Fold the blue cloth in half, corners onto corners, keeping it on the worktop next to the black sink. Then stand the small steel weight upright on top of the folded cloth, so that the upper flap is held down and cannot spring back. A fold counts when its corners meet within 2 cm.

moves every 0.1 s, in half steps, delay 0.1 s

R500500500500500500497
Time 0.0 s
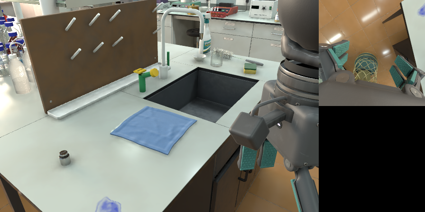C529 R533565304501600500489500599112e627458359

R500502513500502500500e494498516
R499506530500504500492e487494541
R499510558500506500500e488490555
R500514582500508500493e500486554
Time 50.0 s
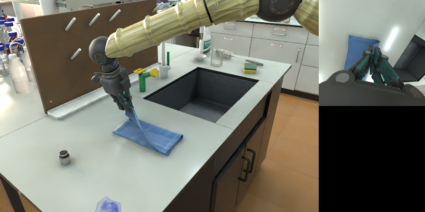C529 R467610451518595526553469579003e568517409

R492508494503500500500
R483516486
R476524483504500498500
R477528484504500498500
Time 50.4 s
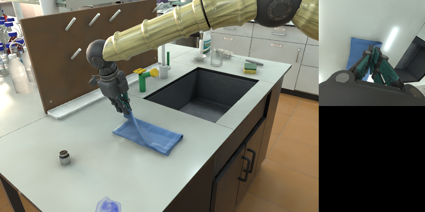C529 R465612449518595527553468579003e567520408

R479530485504500498500
R480530486504500498500
R480532489504500498500
R482534490504500498500
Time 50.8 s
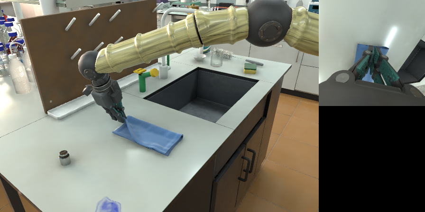C529 R460619446520594529552465578003e563531406

R488532493504500498500
R491528495
R495516496
hold
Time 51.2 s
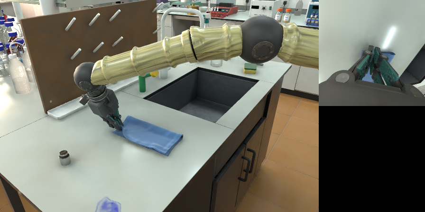C529 R457626445521593531552463577003e560541406

hold
hold
R500498500500500500525
hold
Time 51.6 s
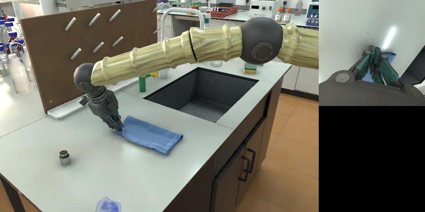C529 R457626445520593531552463577003e560542406

hold
hold
hold
hold
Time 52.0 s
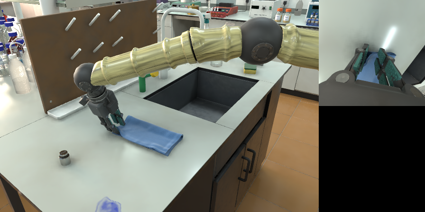C529 R457626445520593531552463577028e560542406

R500490497
R495472491
R488452480499496504500
R481438469497490513500
R476436457495482519509
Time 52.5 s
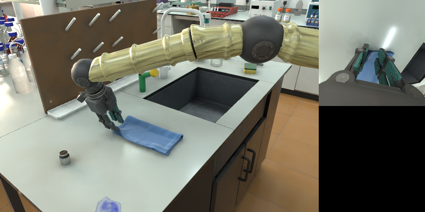C529 R455621443519593531551464578028e560540405

R469448446493478525500
R461468437490476528515
R456484430490476528500
R456492428490476528511
